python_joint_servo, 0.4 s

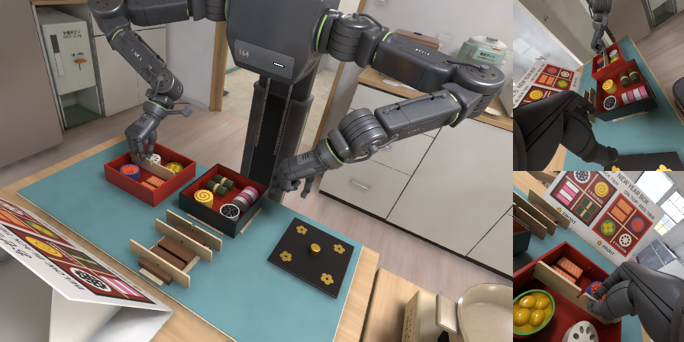R joints 75 47 -111 123 19 -69 103, 459 -133 793, 7 6 -100, 100 -4 6, 0, tips 13 31 105, 14 44 106, 6 38 55, -9 35 50, -18 34 45. L joints 79 80 -96 118 102 -44 -37, 418 259 871, 0 0 -100, -43 90 0, 37, tips 13 -5 105, 12 -73 105, 5 -36 62, -8 -34 55, -18 -33 50. Torso joints 682. Base. Camera 927 381 1281, -75 -31 -59, -48 86 17
right.servo_j([1.314, 0.822, -1.938, 2.148, 0.331, -1.204, 1.789])
right.gripper.move(0.000)
right.move_thumb(0.013, 0.031, 0.105)
right.move_index(0.014, 0.044, 0.106)
right.move_middle(0.006, 0.038, 0.055)
right.move_ring(-0.009, 0.035, 0.050)
right.move_little(-0.018, 0.034, 0.045)
left.servo_j([1.380, 1.398, -1.677, 2.063, 1.775, -0.765, -0.639])
left.gripper.move(0.037)
left.move_thumb(0.013, -0.005, 0.105)
left.move_index(0.012, -0.073, 0.105)
left.move_middle(0.005, -0.036, 0.062)
left.move_ring(-0.008, -0.034, 0.055)
left.move_little(-0.018, -0.033, 0.050)
torso.move(0.682)
base.move(0.000, 0.000, 0.000)

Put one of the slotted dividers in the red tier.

right.servo_j([1.277, 0.810, -1.943, 2.116, 0.292, -1.188, 1.803])
right.move_thumb(0.014, 0.037, 0.103)
right.move_index(0.015, 0.038, 0.104)
right.move_middle(0.006, 0.037, 0.056)
left.move_thumb(0.013, -0.006, 0.105)
left.move_little(-0.017, -0.033, 0.050)
